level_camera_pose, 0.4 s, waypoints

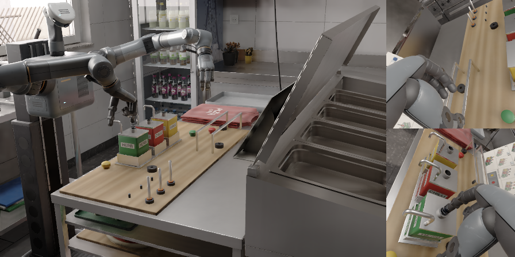R -265 455 1518, -8 99 -8, 72 11 68, 59, tips 16 -5 124, 28 97 125, 6 44 75, -13 40 67. L 38 408 1868, -1 100 0, -16 0 99, 36, tips 17 -21 124, 26 -73 124, 6 -73 124, -13 -40 67. Base. Camera 649, -1 31 95, 100 2 0
R434614630492599492572511568059t500500500i500500500m500500500r500500500 L509602717499600500484500599036t500500500i500500500m500500500r500500500 B500500500

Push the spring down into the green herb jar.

R433619629492599492572512568059i499500500m500501499
